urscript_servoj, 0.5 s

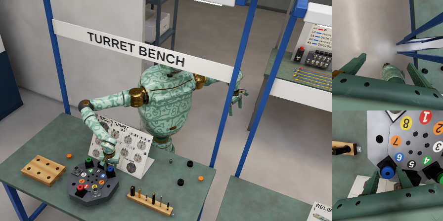R joints 90 103 -100 114 111 -92 74, 285 -526 153, 0 -2 -100, -56 -83 1, 47. L joints 73 86 -45 139 132 -125 111, 338 368 330, 31 11 -94, 30 -95 -1, 110. Torso joints 402. Base. Camera 1364 -877 1511, -65 43 -63, 50 86 7
servoj([1.5779, 1.7962, -1.7538, 1.9976, 1.9395, -1.6009, 1.2865]) # right
rq_move(147) # right
servoj([1.2797, 1.5090, -0.7926, 2.4233, 2.3119, -2.1757, 1.9378]) # left
rq_move(0) # left
set_torso([0.402])
set_base([0.000, 0.000, 0.0000])

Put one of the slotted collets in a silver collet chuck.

servoj([1.5954, 1.7596, -1.6735, 1.8853, 1.9366, -1.6187, 1.2215]) # right
servoj([1.2808, 1.5038, -0.7933, 2.4217, 2.3138, -2.1815, 1.9433]) # left
